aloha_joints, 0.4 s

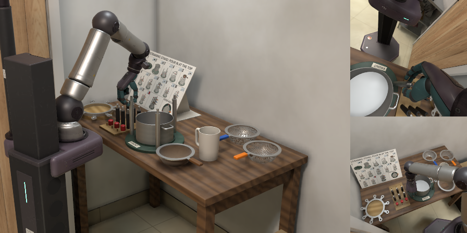R joints 5 34 18 86 4 78 -141, 498 76 175, 22 -13 -97, -84 48 -26, 22, tips 15 28 124, 24 65 125, 7 65 125, -10 40 66, -22 39 59. Torso joints 609. Base. Camera -1103 -1334 937, 75 55 -36, 59 -81 1
[0.089, 0.600, 0.306, 1.502, 0.076, 1.361, -2.459, 0.22, 0.015, 0.028, 0.124, 0.024, 0.065, 0.125, 0.007, 0.065, 0.125, -0.010, 0.040, 0.066, -0.022, 0.039, 0.059, 0.609, 0.000, 0.000, 0.000]

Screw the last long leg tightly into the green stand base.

[0.087, 0.601, 0.305, 1.502, 0.073, 1.357, -2.459, 0.13, 0.015, 0.033, 0.124, 0.024, 0.061, 0.125, 0.007, 0.060, 0.125, -0.010, 0.040, 0.066, -0.021, 0.039, 0.059, 0.609, 0.000, 0.000, 0.000]
